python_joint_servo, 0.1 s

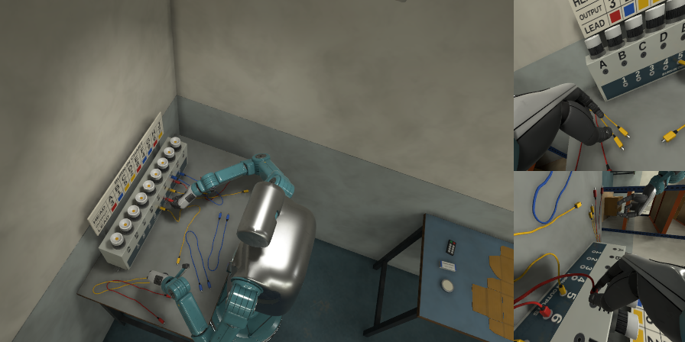R joints 35 49 -48 117 39 -39 -46, 517 -157 154, 77 -5 -64, 7 100 0, 0, tips 15 37 124, 16 58 125, 6 45 63. L joints 6 29 -15 135 18 -82 47, 416 186 135, 9 -31 -95, -99 -15 -5, 12, tips 15 -28 124, 15 -66 125, 6 -44 74. Torso joints 349. Base. Camera 76 561 1726, 6 -55 -83, -94 -31 14
right.servo_j([0.613, 0.853, -0.831, 2.041, 0.688, -0.686, -0.808])
right.gripper.move(0.000)
right.move_thumb(0.015, 0.037, 0.124)
right.move_index(0.016, 0.058, 0.125)
right.move_middle(0.006, 0.045, 0.063)
left.servo_j([0.104, 0.503, -0.261, 2.357, 0.314, -1.427, 0.825])
left.gripper.move(0.012)
left.move_thumb(0.015, -0.028, 0.124)
left.move_index(0.015, -0.066, 0.125)
left.move_middle(0.006, -0.044, 0.074)
torso.move(0.349)
base.move(0.000, 0.000, 0.000)

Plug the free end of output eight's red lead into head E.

right.servo_j([0.719, 0.825, -0.909, 1.911, 0.855, -0.614, -0.961])
right.move_thumb(0.020, 0.064, 0.112)
right.move_index(0.021, 0.033, 0.113)
left.servo_j([0.103, 0.503, -0.259, 2.358, 0.316, -1.426, 0.825])
left.move_index(0.015, -0.066, 0.126)
left.move_middle(0.006, -0.043, 0.074)
